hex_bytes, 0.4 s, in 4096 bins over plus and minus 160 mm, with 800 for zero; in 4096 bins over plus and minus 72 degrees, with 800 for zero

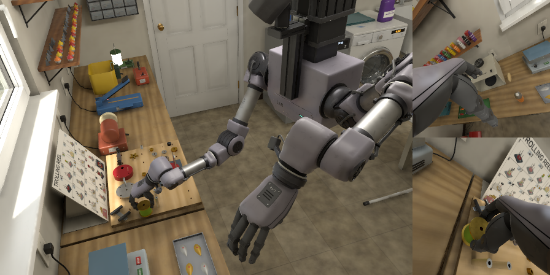R -345 1062 988, 0 100 -1, -100 0 -3, 43, tips 15 13 124, 23 72 125, 5 70 125, -11 40 59, -27 38 54. L 64 571 444, 0 100 0, 85 0 53, 96, tips 15 12 123, 26 -105 124, 5 -106 125, -16 -106 122, -40 -102 103. Base. Camera 1127, -4 59 81, 100 7 0

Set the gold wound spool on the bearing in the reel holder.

70079753B80C7F77F2B517FE80F7F68008008008008118007FF80D7EA7FD8177DB800800800800800800000800800800800800800800800800800800800800800800800800800
